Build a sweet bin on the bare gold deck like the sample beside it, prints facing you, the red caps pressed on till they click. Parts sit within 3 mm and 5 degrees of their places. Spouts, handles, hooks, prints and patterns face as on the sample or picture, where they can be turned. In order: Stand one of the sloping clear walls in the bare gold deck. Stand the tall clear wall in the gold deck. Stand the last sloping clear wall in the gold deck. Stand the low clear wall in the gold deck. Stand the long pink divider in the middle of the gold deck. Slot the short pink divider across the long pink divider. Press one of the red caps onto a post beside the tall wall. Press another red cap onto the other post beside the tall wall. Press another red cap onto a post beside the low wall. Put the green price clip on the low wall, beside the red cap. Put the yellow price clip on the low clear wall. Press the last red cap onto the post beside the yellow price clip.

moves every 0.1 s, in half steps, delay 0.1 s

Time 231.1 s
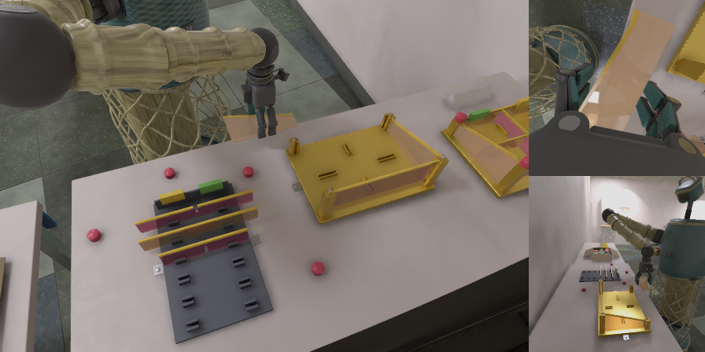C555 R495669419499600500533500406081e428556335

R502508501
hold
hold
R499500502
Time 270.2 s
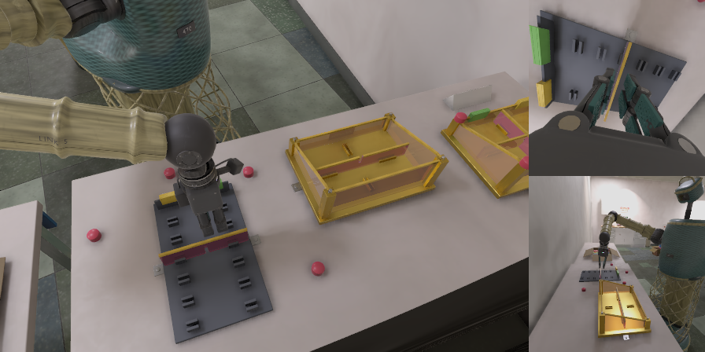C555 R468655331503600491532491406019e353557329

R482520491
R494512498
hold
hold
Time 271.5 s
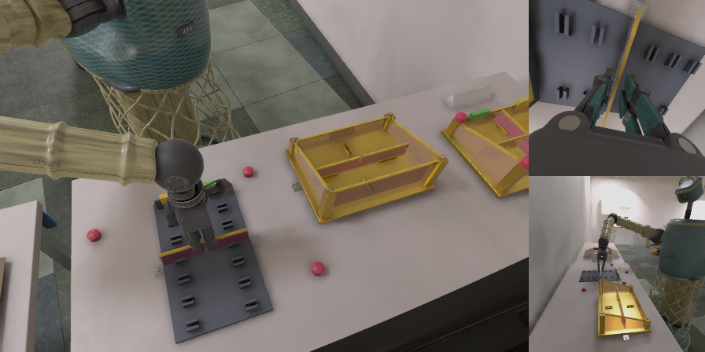C555 R464665328503599490531490406019e350561329

R500522500
R500512500
hold
hold
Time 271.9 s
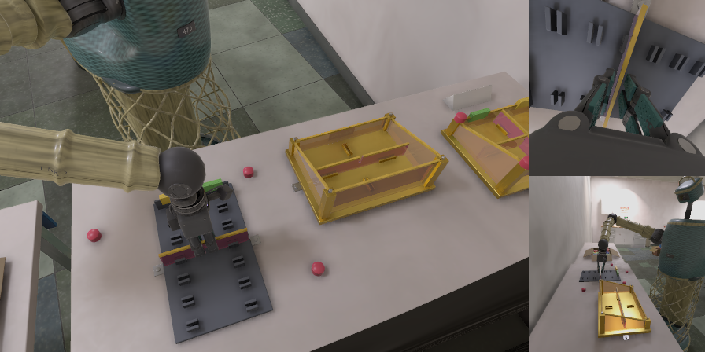C555 R463669327503599490531490406019e352562328

R502498501500500500481
hold
hold
hold
hold
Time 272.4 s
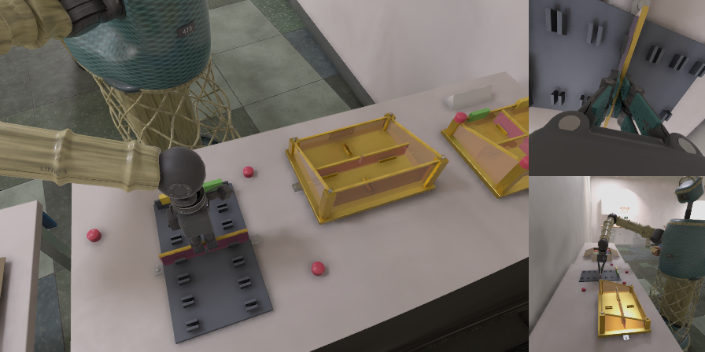C555 R464669327503599490531490406005e352562328

hold
hold
hold
R500494500
R500484500e492502502
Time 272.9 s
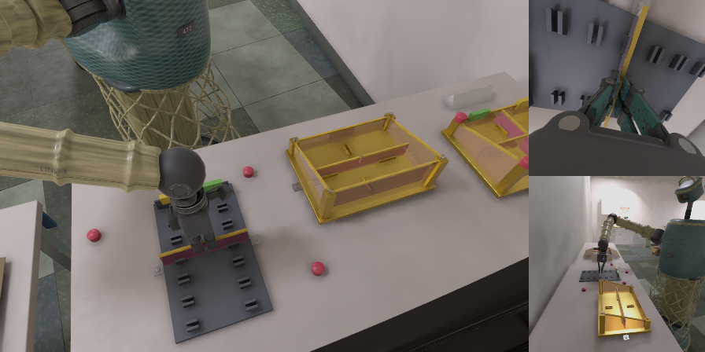C555 R464668327503599490531490406004e352562328

R502464501e488496504
R507446504498504499500e493484507
R524434515500512500500e510468506
R541428529502518501500e537458505
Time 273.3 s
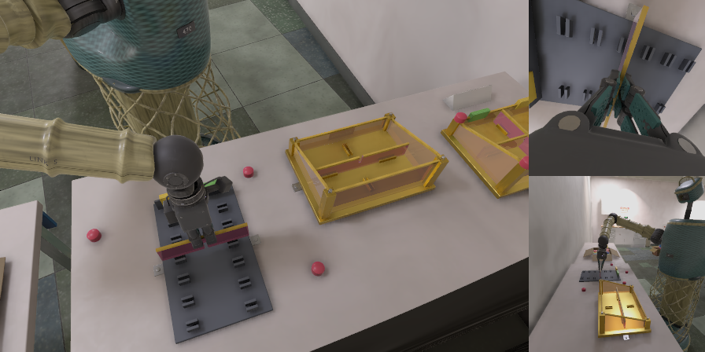C555 R465660328503599490529490405004e350561329

R559430538501526503500e562448504
R571440545502534501500e579446506
R576448549502536501500e587448509
R578454548503536499500e591452511
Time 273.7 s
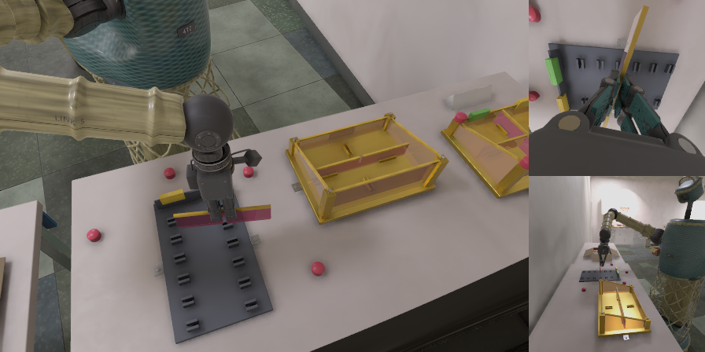C555 R478646336500600491508491401004e362550330

R580460549503538499500e590456512
R580464549503538499500e589460517
R579468548503536499500e587464520
R580470549501536498500e586466522
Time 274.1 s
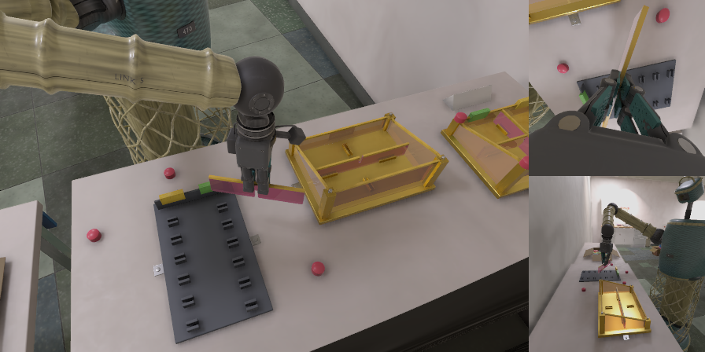C555 R498636348497600493476492403004e387538334

R577474550501538498500e585470523
R577478550501538498500e584474525
R580480549504538498500e583476530
R580482549504536498500e582480531
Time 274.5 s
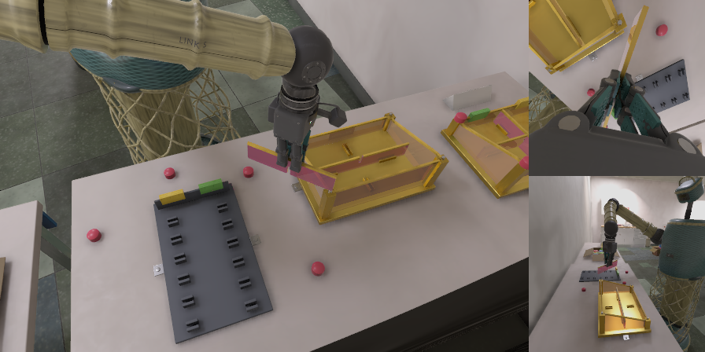C555 R513632358496600494452493412004e402533338

R580484549501536498500e581484533
R578488548501538498500e579486536
R578492548502538497500e578488538
R580494549502538497500e578492538
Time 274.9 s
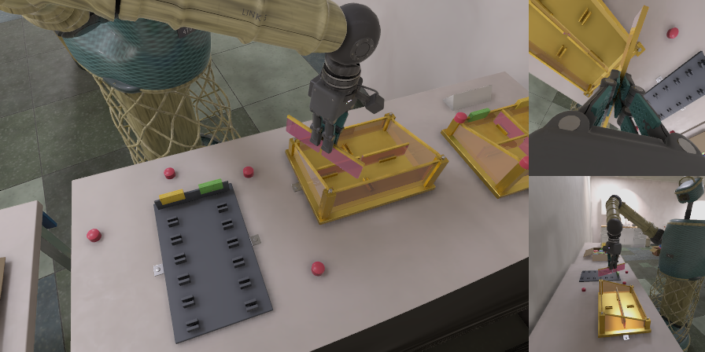C555 R531629368495600497429495430004e420529346

R578498548499536497500e577496540
R577504547499534497500e574500540
R569512544502532497500e568502539
R561518539502530497500e561506534
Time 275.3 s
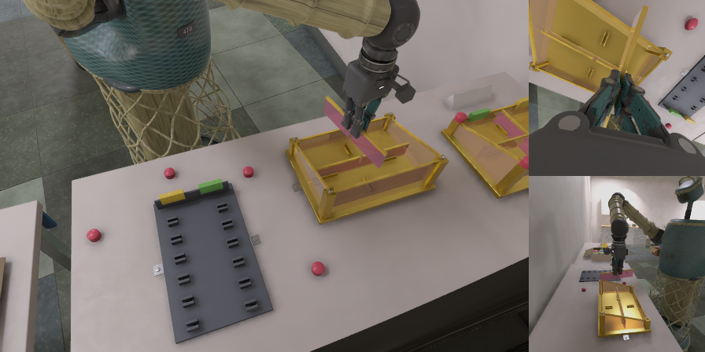C555 R548629379496600499413496451004e437528355

R550526530499524497500e552512526
R540532523499518497500
R524532515501512498500
R509528508500506500500
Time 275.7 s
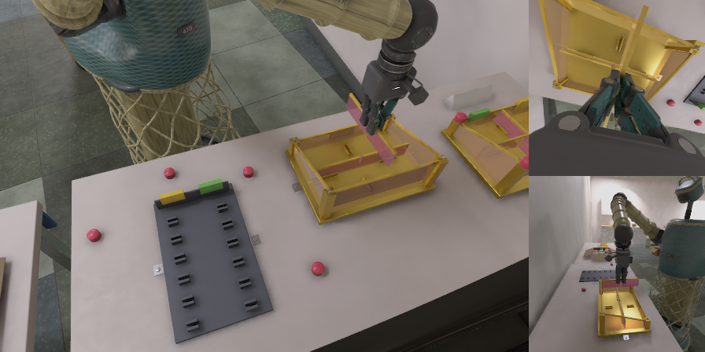C555 R559636385497600500405497467004e451531362

R503516502
R502506501
hold
R500500500
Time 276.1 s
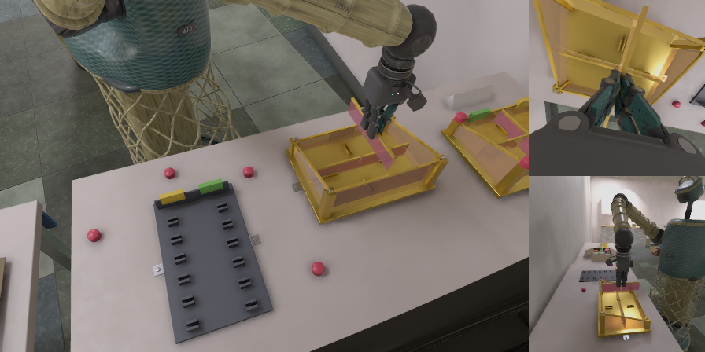C555 R559639385497600500405497468004e452532363

hold
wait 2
R499508502499500497500
R500518500500500496500
R500524500e501514491
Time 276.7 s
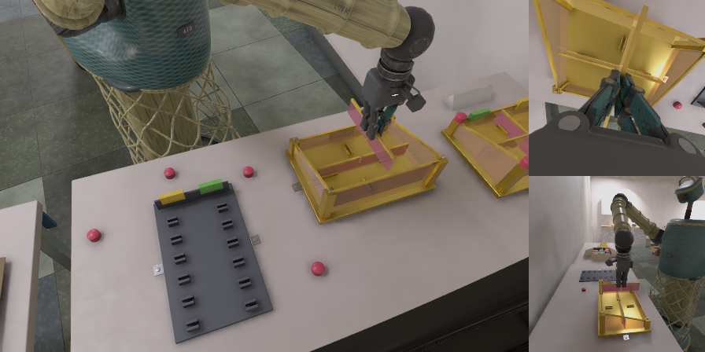C555 R559640385499600500405499468004e452532362

R500528500e505518492
R500542500e510520495
R499554502e517524496
R500552500e515524495
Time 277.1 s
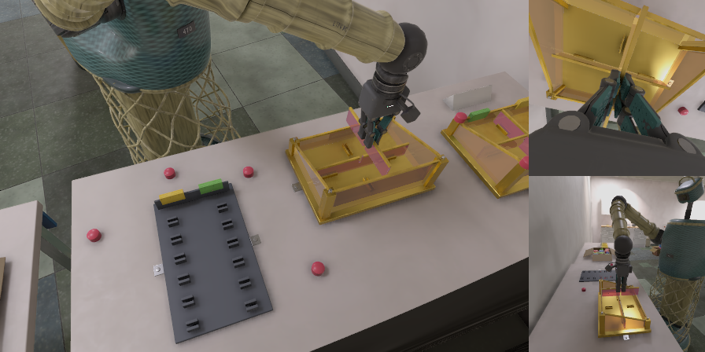C555 R559650385499600500405499468004e455537361

R500542500e512520496
R500538500e511518498
R500536500e511518498
R500532500
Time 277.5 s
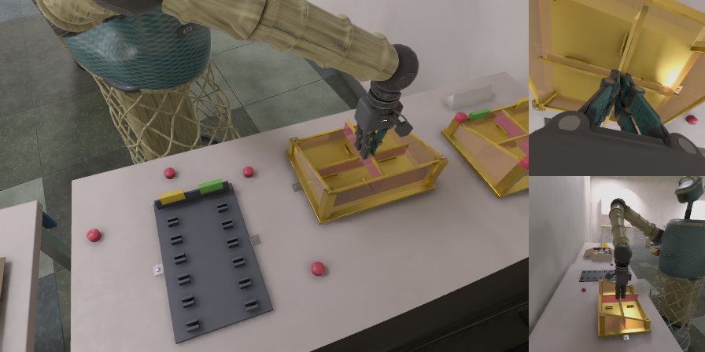C555 R559658385499600500405499468004e457540360

R500528500
R500524500
R499520502
R499520502
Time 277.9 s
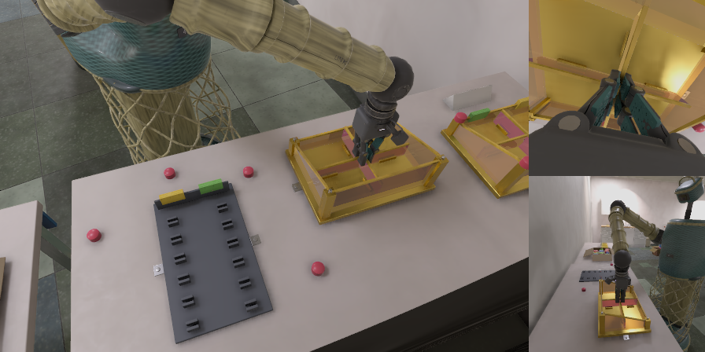C555 R559664385499600500405499468004e459544360

R500518500
R500510500
hold
hold
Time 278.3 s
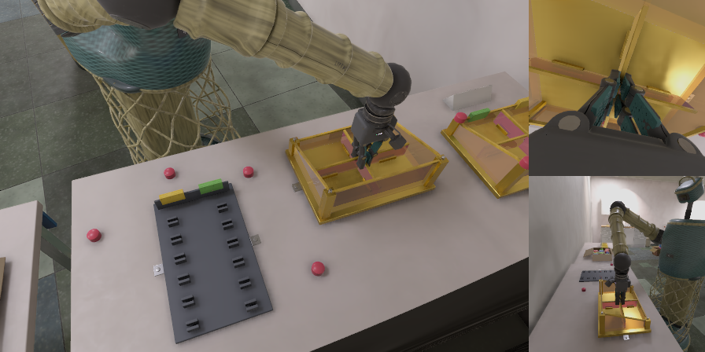C555 R559667385499600500405499468004e460545360

R499502502500500500513
hold
hold
hold
hold
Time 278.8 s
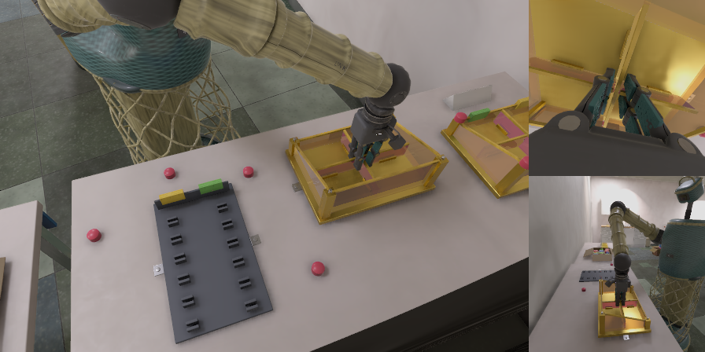C555 R559668385499600500405499468019e460545360

hold
hold
hold
hold
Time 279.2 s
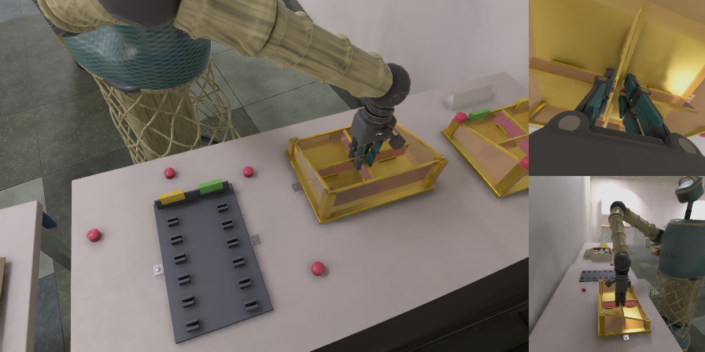C555 R559668385499600500405499468019e460545360

hold
hold
hold
hold
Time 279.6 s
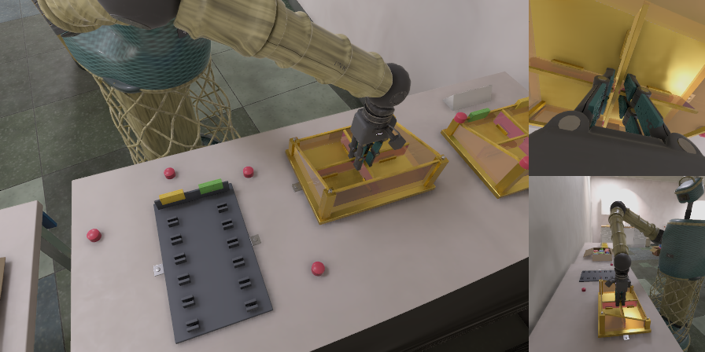C555 R559668385499600500405499468019e460545360

hold
hold
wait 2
R500498500
R500492500
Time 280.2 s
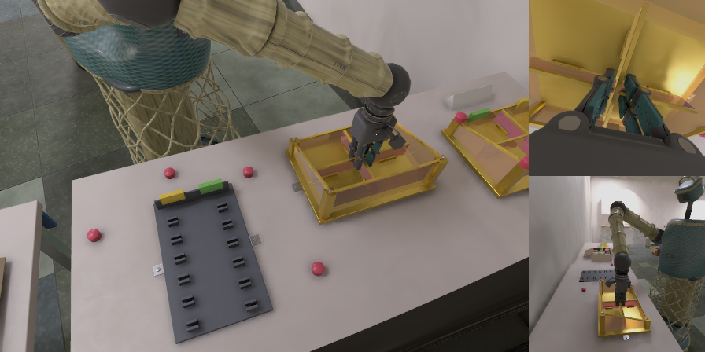C555 R559667385499600500405499468019e460545360

R502484501e495498497
R499470502e489490498
R496454500e482478498
R478438493e466462494
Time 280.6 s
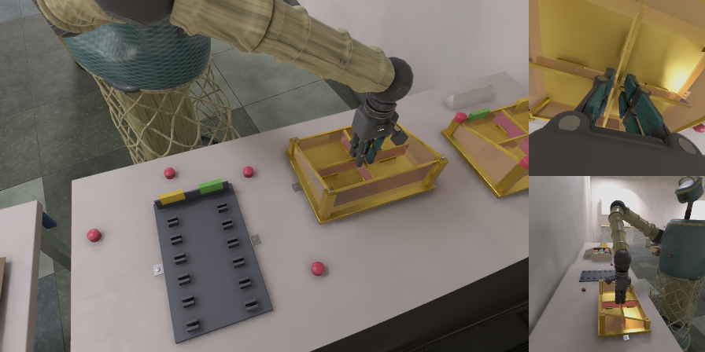C555 R559663385499600500405499468019e459544360

R456430486500500500528e447452487
R429442481e427452477
R412458474e414456471
R402472471e409464468
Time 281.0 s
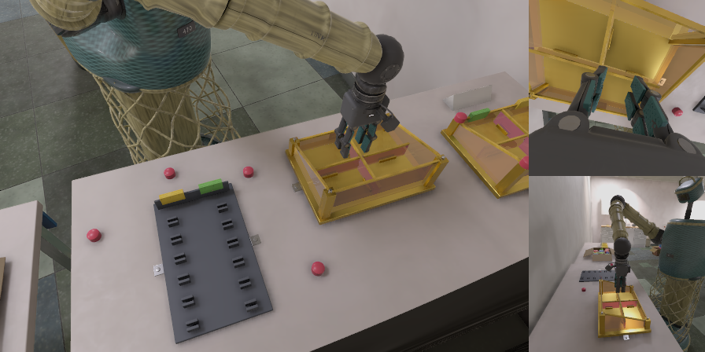C555 R547650382500600500405500468048e447534357

R398480470e406470468
R395486471e405476470
R395492471e407482471
R398498470e406486473
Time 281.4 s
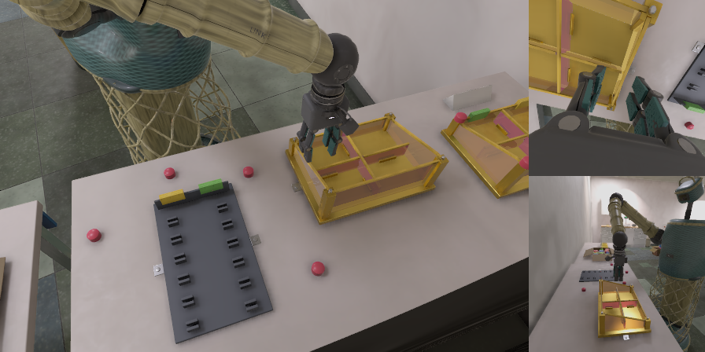C555 R525645375500600500405500468047e427527350

R396500469e406490476
R396502469e403494478
R395504471e401498479
R395508471e399504480
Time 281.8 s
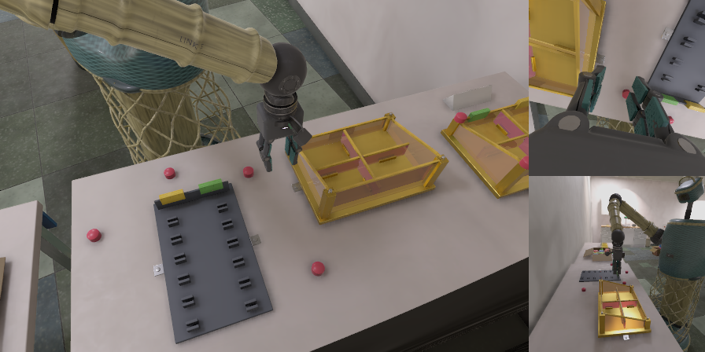C555 R502645369500600500405500468047e405524345

R398508470e397508483
R398510470e394512487
R396510469e392516490
R396512469e388522492
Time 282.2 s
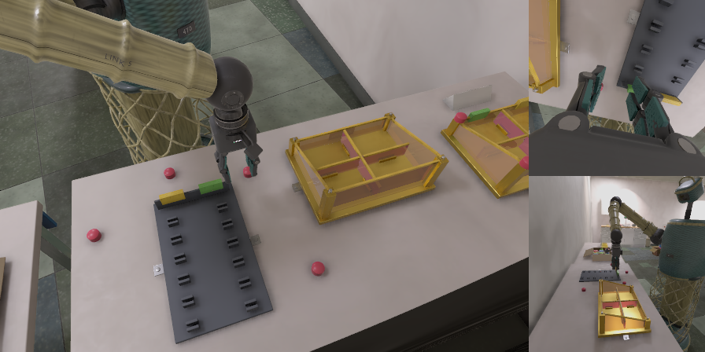C555 R480647362500600500405500468047e382526341

R398514470e387530494
R398514470e384536499
R396514469e379542503
R396516469e376552508
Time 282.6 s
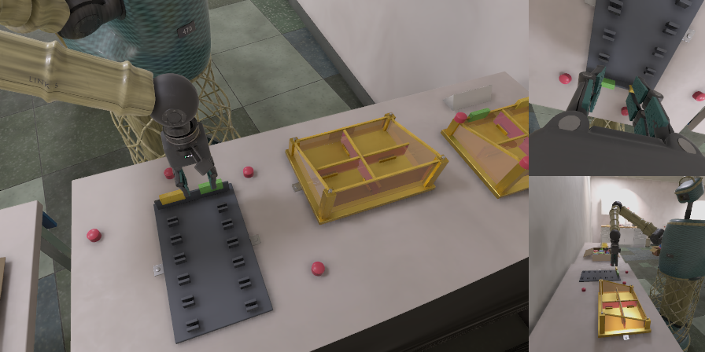C555 R457650355500600500405500468047e356533340

R398518470e377560514
R409518472e385566516
R416516475
R434514481
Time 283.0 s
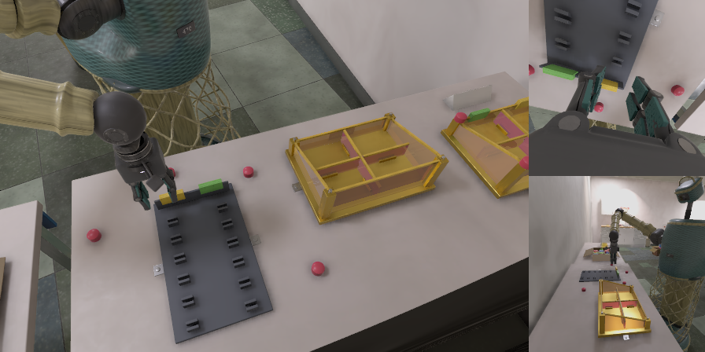C555 R436654349500600501405500468047e328547342

R462510490
R481504493
R487502494e481518504
R485502497
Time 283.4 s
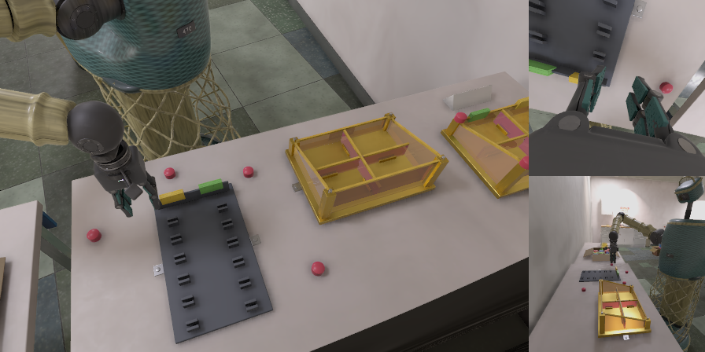C555 R428656346499600500405500468047e315556346

R483504496
R486504496
R489502498e474552500
R489502498500498500500e463610495
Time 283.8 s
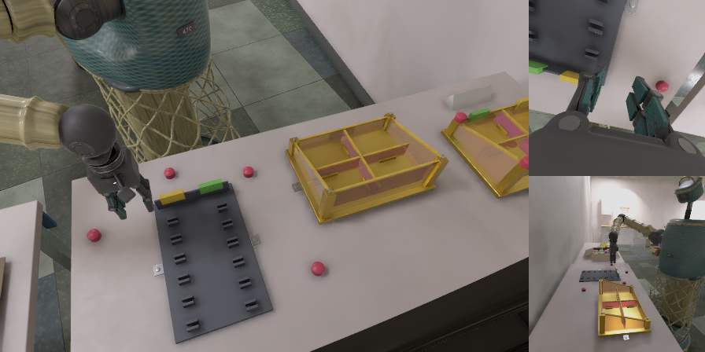C555 R424656346499600500405499468047e311561347

R486504496e457650496
R483504494e465654503
R486504496497502501500
R487502499
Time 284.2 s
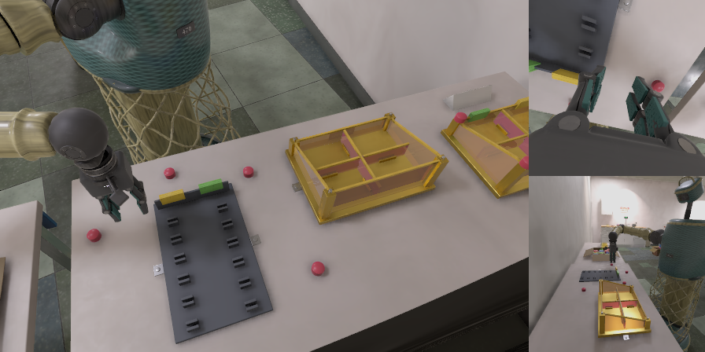C555 R421657344500600501405500468047e302590347

R487502499499500502500
R479506496e486602522
R466510490e480610535
R456514486e479598541
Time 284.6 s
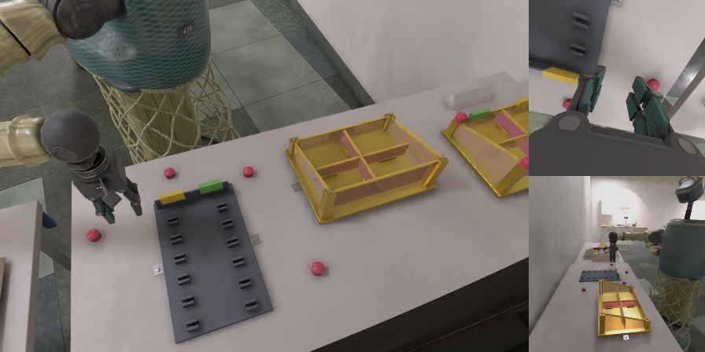C555 R417658344500600500405500468047e299614350

R454514487
R452514486
R440522483
R431528482
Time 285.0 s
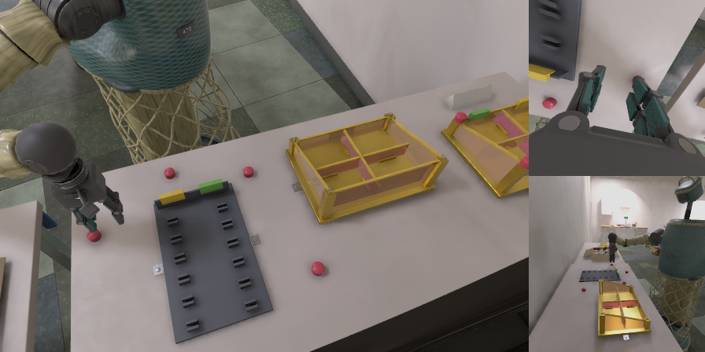C555 R406661340500600500405500468047e294636361

R440528485e469542559
R462524490e470502535
R484516495e479480515
R496508500e489478502
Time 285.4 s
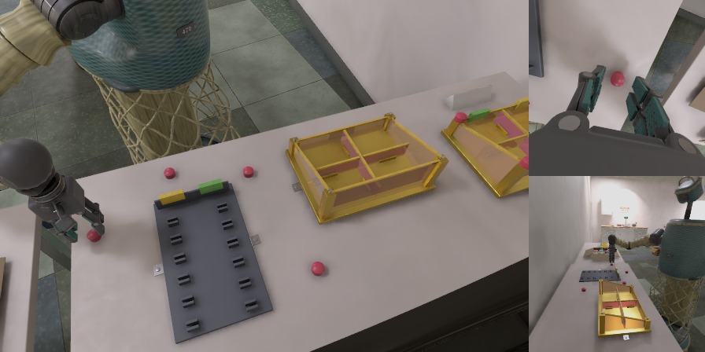C555 R395667337500600500405500468047e287646373

Re494486498
hold
hold
hold
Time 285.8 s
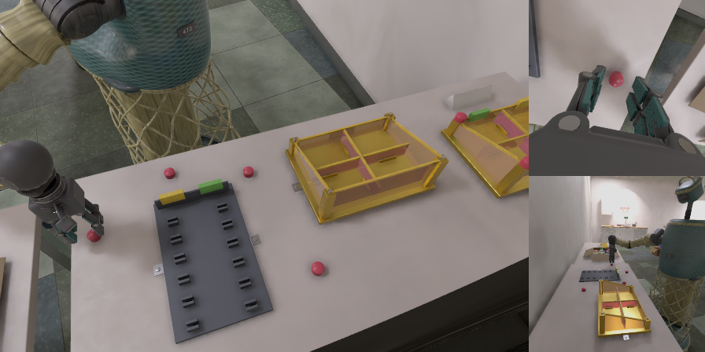C555 R394668337499600500405499468047e285643374

hold
hold
R502510501e497492501
R503520502e492484502
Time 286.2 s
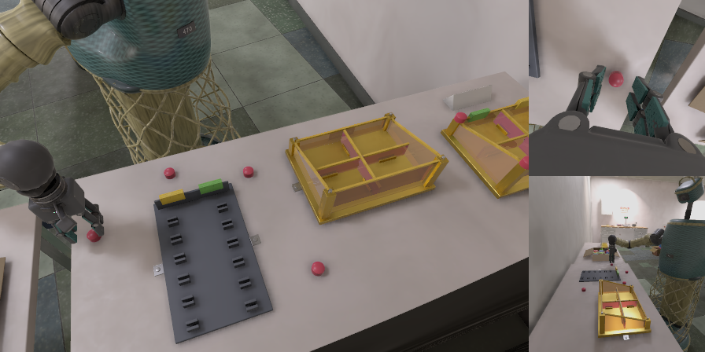C555 R394668337499600500405499468047e285643374

R503526502498500499500e486472503
R501530503e483466504
R499528502e487470501
R500522500e493478500
